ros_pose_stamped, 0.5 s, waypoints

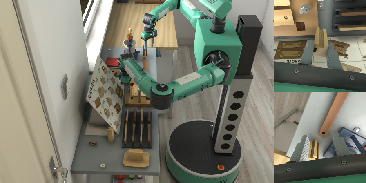R 440 -324 139, 0 0 -100, 79 61 0, 48. L 560 181 141, 0 0 -100, 22 98 0, 25. Base. Camera 438 1539 1219, 4 -78 -63, -100 -4 -1
right_pose: {position: {x: 0.4402, y: -0.3244, z: 0.1395}, orientation: {x: 0.440, y: 0.898, z: -0.001, w: 0.000}}
right_gripper: {position: 0.0479}
left_pose: {position: {x: 0.5596, y: 0.1811, z: 0.1409}, orientation: {x: 0.111, y: 0.994, z: -0.001, w: 0.001}}
left_gripper: {position: 0.0252}
base: {forward: 0.0000, left: 0.0000, turn_left: 0.000}

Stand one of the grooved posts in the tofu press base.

right_pose: {position: {x: 0.4689, y: -0.4218, z: 0.1306}, orientation: {x: 0.365, y: 0.931, z: -0.001, w: -0.001}}
left_pose: {position: {x: 0.5476, y: 0.1192, z: 0.1259}, orientation: {x: -0.002, y: 1.000, z: -0.004, w: 0.002}}
left_gripper: {position: 0.0169}
base: {forward: 0.0001, left: 0.0000, turn_left: 0.000}
